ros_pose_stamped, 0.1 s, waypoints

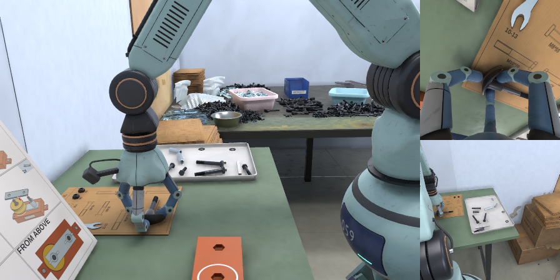R 448 -42 5, 0 0 -100, -22 -98 0, 29, tips 0 -23 132, 19 11 132, -19 12 133. Base. Camera 416 561 351, -14 -94 -30, -99 16 -3
pose: {position: {x: 0.4478, y: -0.0423, z: 0.0054}, orientation: {x: -0.994, y: 0.109, z: 0.001, w: 0.001}}
gripper: {position: 0.0293}
thumb: {thumb_x: 0.0000, thumb_y: -0.0228, thumb_z: 0.1323}
index: {index_x: 0.0194, index_y: 0.0114, index_z: 0.1324}
middle: {middle_x: -0.0194, middle_y: 0.0117, middle_z: 0.1329}
base: {forward: 0.0000, left: 0.0000, turn_left: 0.000}

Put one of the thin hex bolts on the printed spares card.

pose: {position: {x: 0.4478, y: -0.0423, z: 0.0084}, orientation: {x: -0.995, y: 0.105, z: 0.001, w: 0.002}}
gripper: {position: 0.0297}
thumb: {thumb_x: 0.0000, thumb_y: -0.0234, thumb_z: 0.1325}
index: {index_x: 0.0187, index_y: 0.0111, index_z: 0.1323}
middle: {middle_x: -0.0188, middle_y: 0.0109, middle_z: 0.1329}
base: {forward: 0.0003, left: -0.0007, turn_left: 0.000}
